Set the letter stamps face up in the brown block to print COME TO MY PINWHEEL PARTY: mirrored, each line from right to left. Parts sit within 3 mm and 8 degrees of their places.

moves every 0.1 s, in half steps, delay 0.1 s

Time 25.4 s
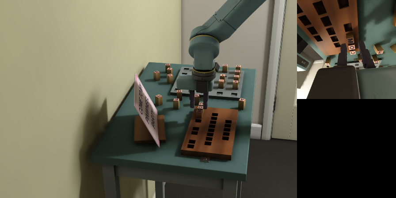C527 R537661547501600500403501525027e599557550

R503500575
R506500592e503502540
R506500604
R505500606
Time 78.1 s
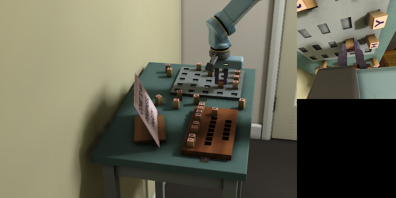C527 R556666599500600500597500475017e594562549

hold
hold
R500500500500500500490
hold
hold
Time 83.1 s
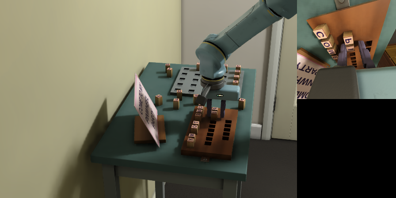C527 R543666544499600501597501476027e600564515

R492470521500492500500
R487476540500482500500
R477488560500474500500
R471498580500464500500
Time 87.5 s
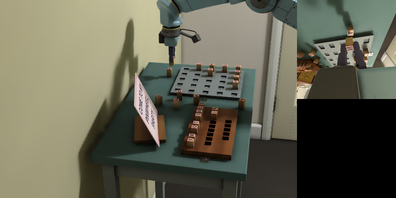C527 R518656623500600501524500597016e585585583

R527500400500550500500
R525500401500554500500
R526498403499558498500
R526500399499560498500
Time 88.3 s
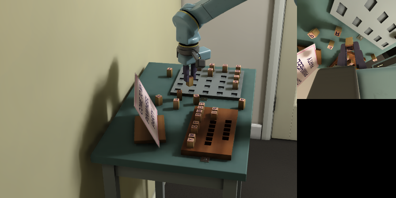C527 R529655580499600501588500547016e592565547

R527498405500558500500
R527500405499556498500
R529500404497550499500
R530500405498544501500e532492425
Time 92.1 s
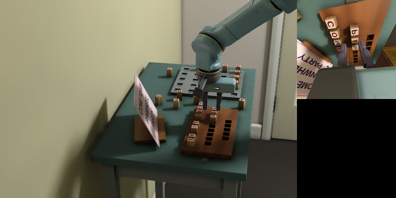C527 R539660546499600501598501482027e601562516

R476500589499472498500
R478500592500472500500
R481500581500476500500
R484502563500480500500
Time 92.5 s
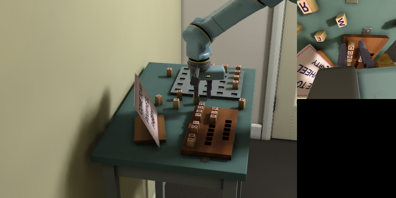C527 R534660565500600500600500502027e595564530

R487504549500486500500
R493508532502492499500
R497510514500496500500
R498506501500498500500
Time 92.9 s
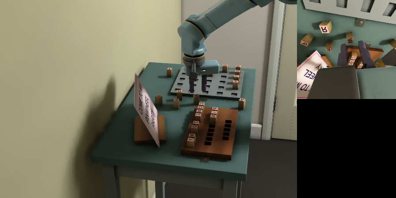C527 R532661574500600501599500511027e592566538

R500502500
hold
hold
hold
R498512501
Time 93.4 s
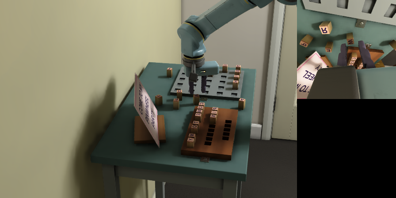C527 R532662574500600501599500512027e591566538

R498524501
R500528500
R504524500500500500484
R504514500
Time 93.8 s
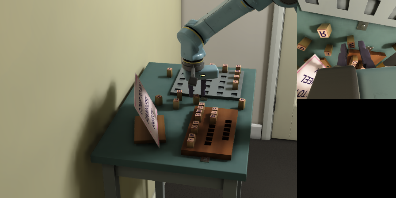C527 R532666574500600501599500512027e589568538

R503506501
hold
hold
hold
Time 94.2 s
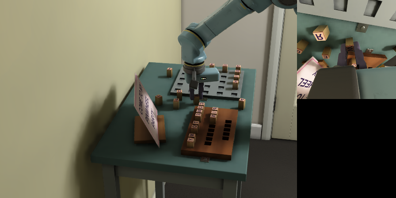C527 R533668574500600501599500512017e589569539

R500500500500500500490
hold
hold
R500480500
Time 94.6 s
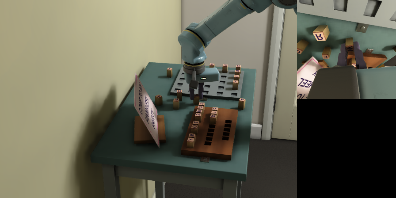C527 R533668574500600500599500512016e589569539

R500460500
R502456499500498500500
R501466497500492500500
R500468493500478500500
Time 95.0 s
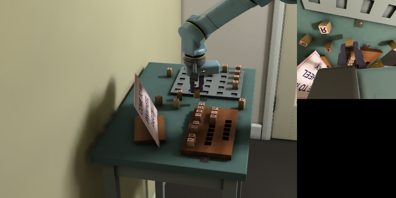C527 R533661574500600501599500514016e592566538

R502468487500462500500
R504480479500450500500
R506494475500440500500e513486502
R507500468500436500500
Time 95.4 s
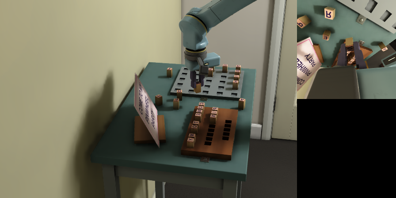C527 R533655571500600501590500543016e596561540

R508500463500436500500
R510500462500438500500
R509500457499438498500
R510500454499436498500
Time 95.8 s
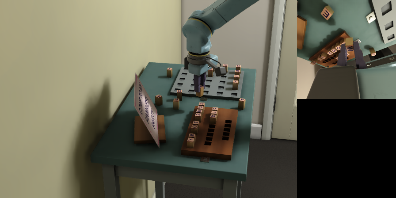C527 R535655563500600500559500580016e599558540

R513500455500436500500
R514500457500436500500
R513500455500436500500
R511500456498436501500
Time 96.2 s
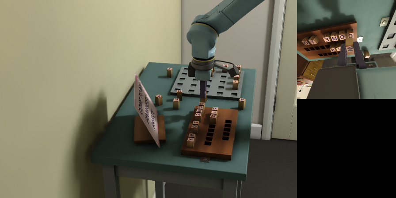C527 R538655553501600500515499599016e601556540

R512500458498436501500
R513500460500436500500
R512500458500434500500
R511500461500436500500
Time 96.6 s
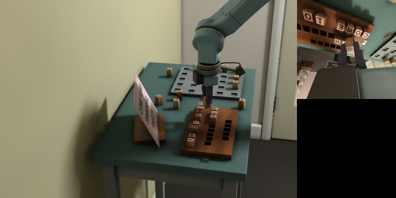C527 R540655545500600500472500596016e604553541

R511500463500438500500
R510500466500436500500
R509500472497438499500
R507500477497436499500
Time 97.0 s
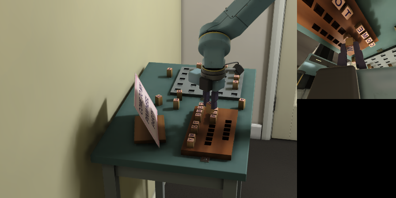C527 R542655536500600500426500567016e605552542

R507500484500440500500
R505502488500448500500
R504506491500462500500
R501508495500480500500
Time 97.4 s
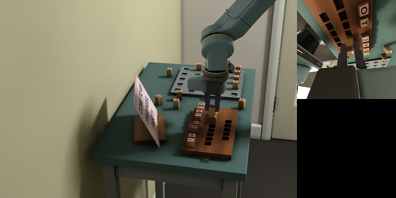C527 R543656532501600500405501532016e605552544

R501508497500492500500
R500506500
hold
hold
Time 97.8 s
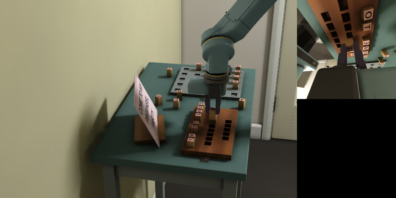C527 R544657532501600500403501525016e604553545

hold
R500516500
R500530500500498500500
R500530500e486512492
R500520500
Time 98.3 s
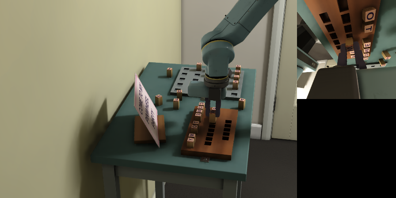C527 R544661532501600500403501525016e602554545

R500518500
R499522503
R500528500
R500534500
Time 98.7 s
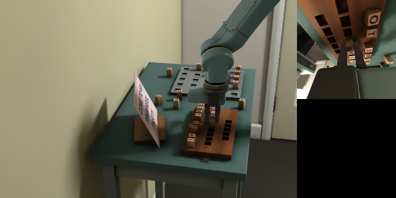C527 R544665532501600500403501525016e600556544

R501518502
R503502501
R503500501
hold
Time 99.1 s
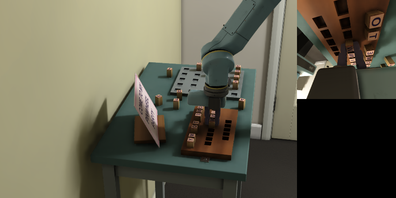C527 R544667532500600500403500525016e600557543

hold
R503500501499502498511
hold
hold
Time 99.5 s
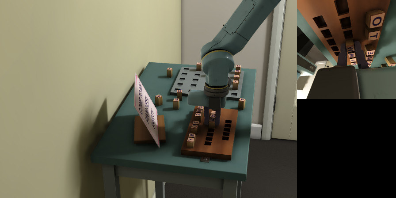C527 R544667532501600500403501525019e600557544

hold
R500494500
R502484499
R505474504
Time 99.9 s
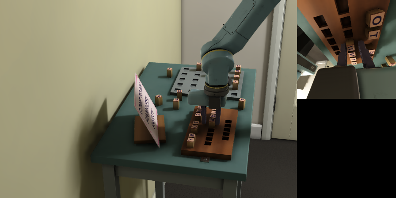C527 R544666532501600499403501525027e600557544

R507470512
R514474527
R521488543
R529498564
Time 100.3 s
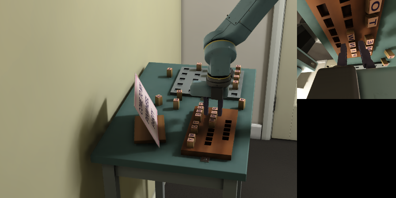C527 R546660536501600499403501525027e604553546

R535500582
R538500591501498502500
R543500596
R543500596
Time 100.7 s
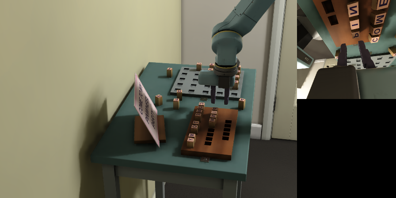C527 R553660551500600500403501525027e609549554

R543500596
R542500598
R542500598
R540500590
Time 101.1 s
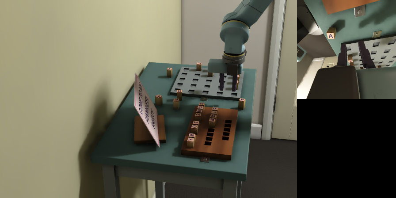C527 R564660575500600500403500525027e615547565

R538500584
R531500568
R522502549
R514502531
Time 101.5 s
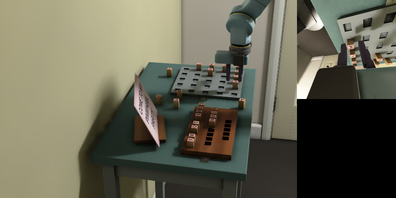C527 R571660591500600500403500525027e620546574

R506502518
hold
hold
hold
R500512500
